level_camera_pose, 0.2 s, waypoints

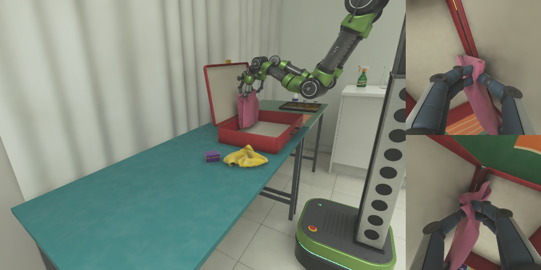R 370 225 1563, -21 97 15, 95 24 -19, 3, tips 0 -16 144, 12 3 146, -12 5 145. L 250 225 1396, -21 97 15, -47 -24 85, 1, tips 0 13 144, 12 -7 145, -12 -5 144. Base. Camera 473, -1 33 94, 100 4 0
R593556641479597515595524481003t500500500i500500500m500500500 L562556599479597515453476585001t500500500i500500500m500500500 B500500500

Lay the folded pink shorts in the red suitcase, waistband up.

R593558638479597515595524481000t500532481i500474484m500477486 L563558596479597515453476585000t500470482i500523487m500522488
